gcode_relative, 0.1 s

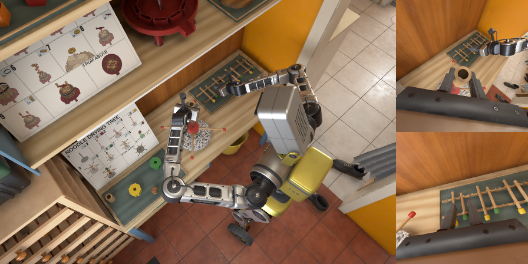R 570 -281 127, 75 -14 -64, -18 -98 0, 26. L 521 10 329, 30 -71 -64, -92 -39 0, 33. Base. Camera 41 527 1471, 29 -33 -90, -78 -62 -2

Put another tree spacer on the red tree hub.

T2 G91 G1 X0.0 Y-0.1 Z-2.2 A0.0 B0.0 C0.0 S1.4
